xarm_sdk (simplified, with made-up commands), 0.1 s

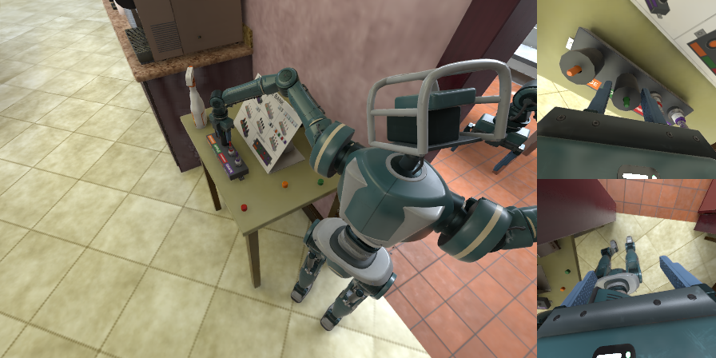R 279 -139 360, -1 0 -100, 0 -100 0, 110. L 7 738 88, 0 0 -100, 5 -100 0, 50. Base. Camera -536 -18 907, 47 41 -78, 66 -75 1
right.set_servo_cartesian([279.1, -139.0, 360.0, -179.8, 0.6, 0.0])
right.set_gripper_position(850)
left.set_servo_cartesian([7.2, 737.8, 88.0, -179.9, -0.3, 3.0])
left.set_gripper_position(385)
base.move(0.0, 0.0, 0.0)

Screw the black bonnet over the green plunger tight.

right.set_servo_cartesian([279.1, -139.1, 359.7, -179.8, 0.6, 0.0])
left.set_servo_cartesian([6.7, 738.3, 88.0, -180.2, 0.1, 29.5])
base.move(-0.1, 0.0, 0.0)
